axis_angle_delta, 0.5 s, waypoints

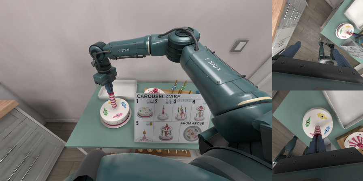R 514 -39 227, -1 -1 -100, 67 -74 0, 7. L 458 315 538, 0 0 -100, 0 -100 0, 110. Base. Head -22 41. Camera 108 -32 556, 70 -28 -66, -37 -93 0

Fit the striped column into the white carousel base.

right position: 0.2 -0.1 -0.9; rotation: 0.68 -0.27 0.68 0.6; gripper: 0.0
left position: 0.0 0.0 0.0
base: 0.0 0.0 0.0
